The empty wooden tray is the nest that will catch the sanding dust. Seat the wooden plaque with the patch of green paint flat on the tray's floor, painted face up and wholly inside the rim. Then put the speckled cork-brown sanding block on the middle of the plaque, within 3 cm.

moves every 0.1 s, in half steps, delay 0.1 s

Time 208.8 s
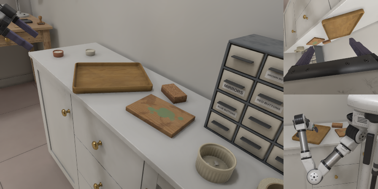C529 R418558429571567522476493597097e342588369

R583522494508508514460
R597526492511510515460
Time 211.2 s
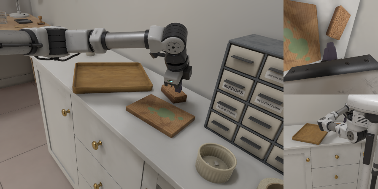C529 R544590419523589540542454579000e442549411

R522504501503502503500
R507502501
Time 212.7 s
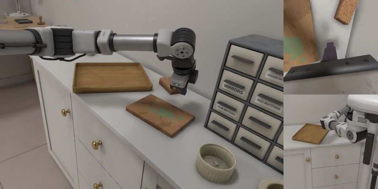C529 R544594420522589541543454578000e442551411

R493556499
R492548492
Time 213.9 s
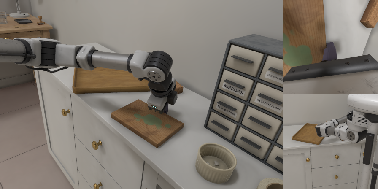C529 R528605406523588541543453577000e430560413

R462504464
R463504466e484494507
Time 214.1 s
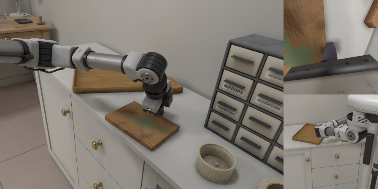C529 R524605402523588541543453577000e428561413

R467504471e487480510
R475500478499500503500e491478510
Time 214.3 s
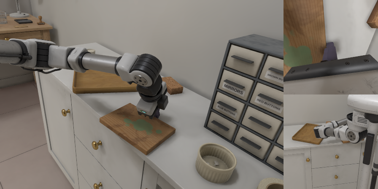C529 R520605399523588541543453577000e426561414

R488488488e498486505
R497474497500500500540
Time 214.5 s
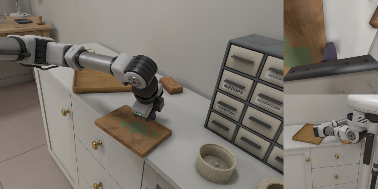C529 R517605396523588541543453577000e425558415

R499454498502500499540e504470509
R493446494505500498540e505442515
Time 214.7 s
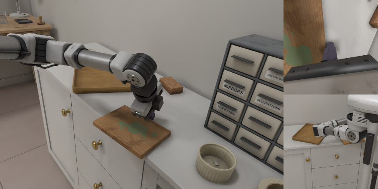C529 R517602396522589541543454577000e425557415

R479456481514502496540e504438514
R463476466521502493540e505430511
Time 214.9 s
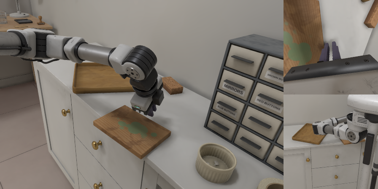C529 R516597395523588542543452577018e425552417

R449488453528502490529e513408510
R438490444535502489500e537392499
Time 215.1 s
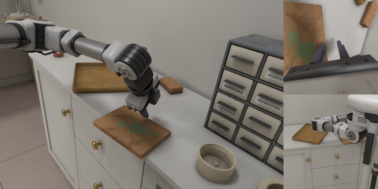C529 R512594392525584548542445572046e425545418

R434490440536504488500e562388481
R433492438536504488500e583402465
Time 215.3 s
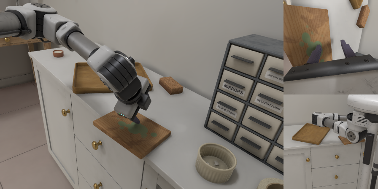C529 R506593386529576558540435565061e429534418

R435492441535502489500e601424447
R441494445533500490500e610450436
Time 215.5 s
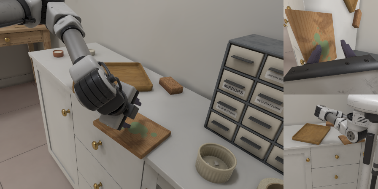C529 R497592379535564569537423552061e442520412

R455506457525500493500e603470431
R468526468518500496500e592480431
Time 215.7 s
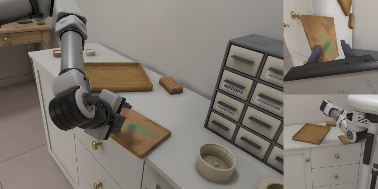C529 R492591375537556574535418545061e448517409

R482552484510500498500e579492432
R494568492e566504440
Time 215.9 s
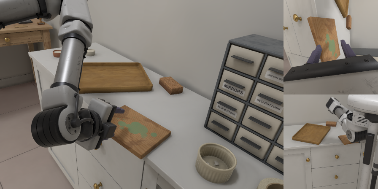C529 R489593371538550578534414539061e457515402

R499560498e547504453
R502542499e535496460
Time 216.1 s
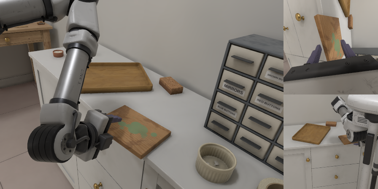C529 R488600371539548579533413537061e464515396

R500522500
hold
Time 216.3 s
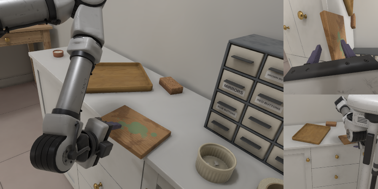C529 R488605371538548579533413537061e469515391

hold
R500500500500500500500
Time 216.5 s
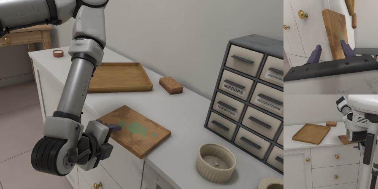C529 R488606371538549579533413537061e469515391

hold
R509498505
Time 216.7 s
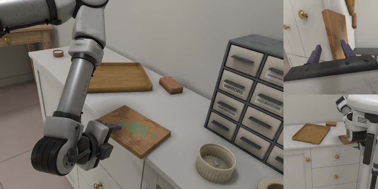C529 R488606371538549579533413537061e469515391

R519498513
R529498522500498500500
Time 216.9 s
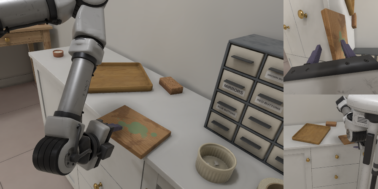C529 R489605371538549579533413537061e469515391

R533496525
R530496524500498500500
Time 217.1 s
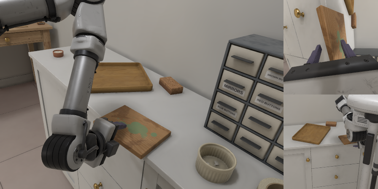C529 R492605374537549579533413537061e468513392

R523496518500498500460
R513490510500500500460
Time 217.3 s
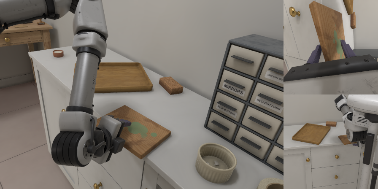C529 R496605376537549579533413538061e466511392

R506480504500500500460
R503466503
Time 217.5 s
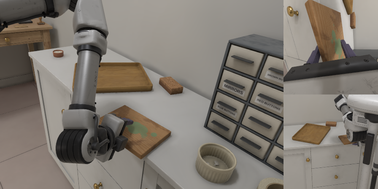C529 R496604377536550579534414538058e465509393

R507452506501500497460
R515438513504500494460
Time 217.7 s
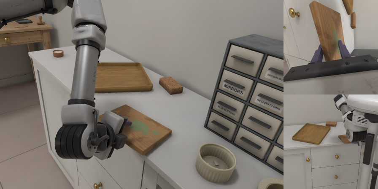C529 R496600377536550578534415539029e464506393

R513442514505500496471e474460509
R506464508e476484515
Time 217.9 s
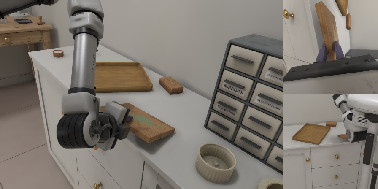C529 R498593378537548580532413538021e461501394

R502478505e479496516
R501488502e485498511
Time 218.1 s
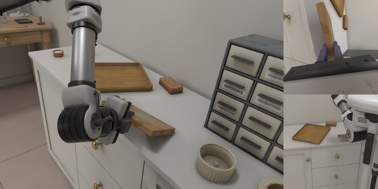C529 R498591379537548580532413537018e460501395

hold
hold
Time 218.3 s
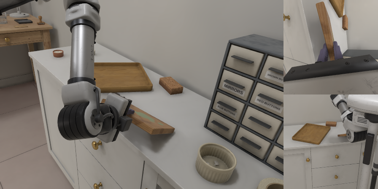C529 R498591379537548579533413538018e458501396

hold
R500486500
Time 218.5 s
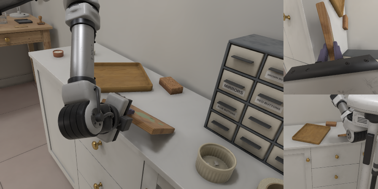C529 R498591379537549579533414538018e458500396

R499472503
R496454511500496500500e470472511
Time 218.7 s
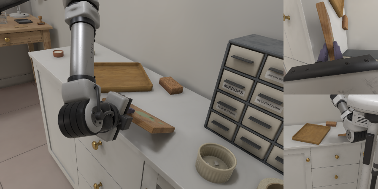C529 R498589379537549579533414538018e457500396

R494444522500492500500e453480527
R487454545500486500500e443486534
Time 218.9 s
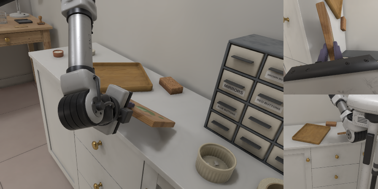C529 R498582381534550580532414540018e451496399

R482472569502480499500
R477486591499474498500e434500538
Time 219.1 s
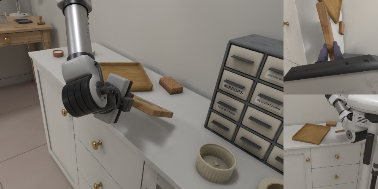C529 R496579388529550582530414542018e445494403

R472492604499470498500e425516548
R469496612500466500500
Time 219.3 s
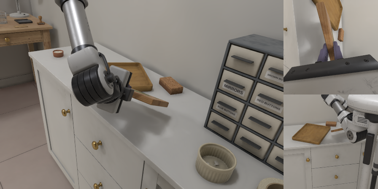C529 R493579398520551584525415546018e437496408

R470494611500466500500
R472494609498466501500
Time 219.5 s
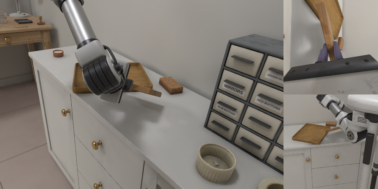C529 R490579410509551586519415549018e431496411

R469494608497468499500
R470494610499468498500e450518520
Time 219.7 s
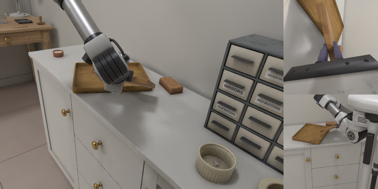C529 R487578421498552585513416552018e425496412

R469494608500468500500e452536525
R471494607498466501500
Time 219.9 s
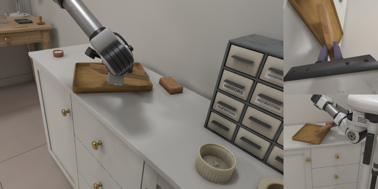C529 R484578430491553585508416553018e423497413

R471494607498466501500
R472494604500468500500
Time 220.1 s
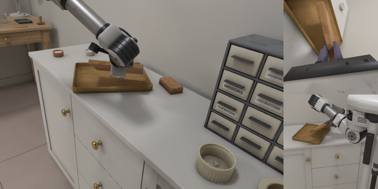C529 R481578444478554581500417555018e417501416

R472494600500470500500
R476496585500474500500
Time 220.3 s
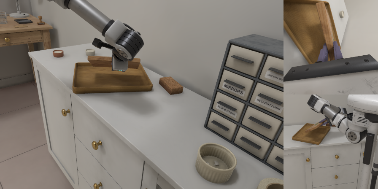C529 R478577454468554578494417556018e416503417

R482502567500480500500
R491514543500486500500
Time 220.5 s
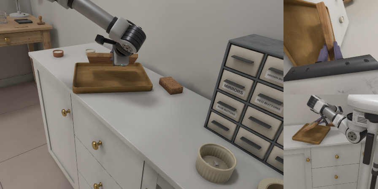C529 R476577460463555575491417555018e416504417

R496524526
R499530512503498501500
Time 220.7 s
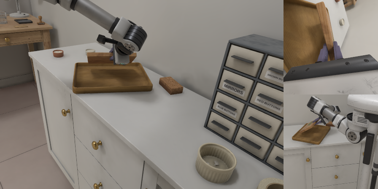C529 R475580465460555573488418555018e417507418

R499532503
R500530500
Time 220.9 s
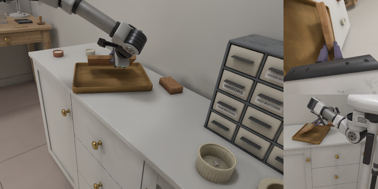C529 R475584466459554574488417555018e418509418

R500526500500500500540
R500514500500498500540
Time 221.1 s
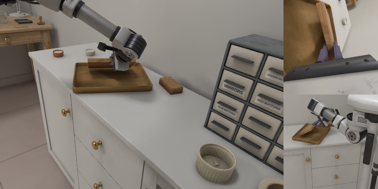C529 R475586466460554574488417555018e419510419

R500504500500500500540
R499498498500500500540
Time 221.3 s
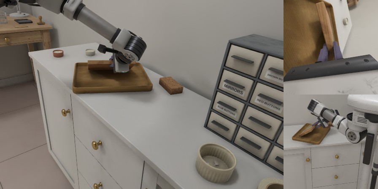C529 R475588466459555573488417555018e419512419

R499498498502500499540
R500498500502500499540
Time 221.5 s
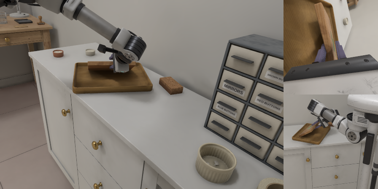C529 R475587465459555573488417555036e419512419

R502500499500500500540
R500500500500500500540
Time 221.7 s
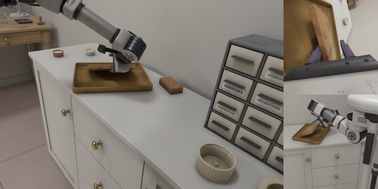C529 R475587466459555573488417555062e419512419

R500500500500500500540
R500500500500500500534
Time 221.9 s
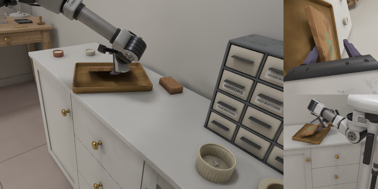C529 R475587466459554573488417555083e419512419

hold
hold
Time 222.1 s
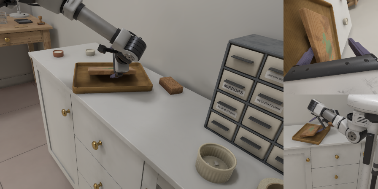C529 R475587466459554573488417555110e419512419

hold
R500504496
R502508490
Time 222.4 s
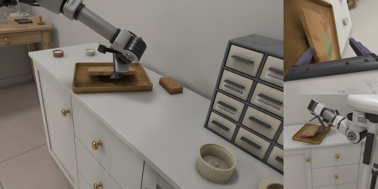C529 R475587465459554573488417555110e419512419

R504514485
R503516483498500501500
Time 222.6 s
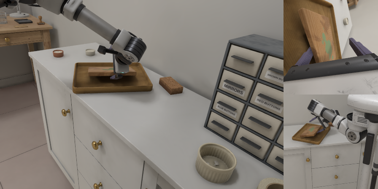C529 R475588465459554573488417555110e419512419

R505514481493500499500
R505510481488500497500
